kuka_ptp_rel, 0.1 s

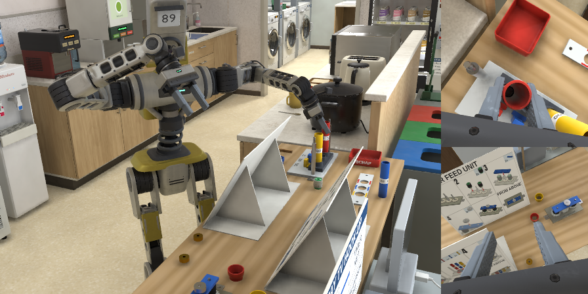R joints 109 35 -73 100 -99 81 42, 516 -68 428, 62 31 -72, 44 -90 0, 53. L joints 99 139 -103 126 -124 69 53, 171 607 141, 25 45 -86, 87 -49 0, 29. Torso joints 466. Base. Camera 1678 -483 804, -86 36 -37, 40 92 -4

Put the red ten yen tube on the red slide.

L: PTP_REL {A1 0.83, A2 0.13, A3 -0.99, A4 -0.15, A5 -0.75, A6 -0.07, A7 -0.10}
L: GRIP(0.0)
